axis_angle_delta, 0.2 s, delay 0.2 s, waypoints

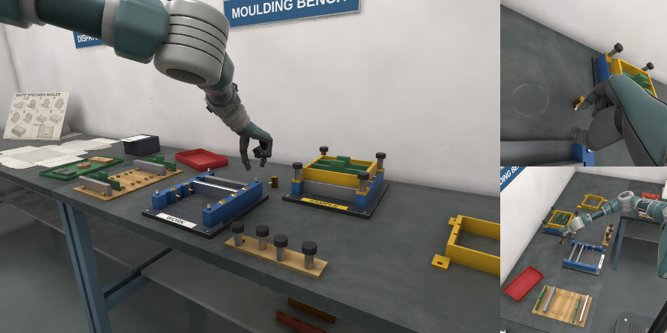R 663 -260 85, 0 1 -100, 92 -40 0, 19, tips 15 23 124, 15 71 125, 6 43 74, -10 40 66, -21 39 60. Base. Camera -46 -713 347, 79 53 -30, 54 -84 -3

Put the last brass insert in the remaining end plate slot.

position: 4.9 -3.5 -2.7; rotation: -0.10 -0.03 -0.99 5.5; thumb: 0.0 0.0 0.0; index: 0.0 0.0 0.0; middle: 0.0 0.1 0.0; little: 0.0 0.0 0.0
base: 0.1 0.0 0.0
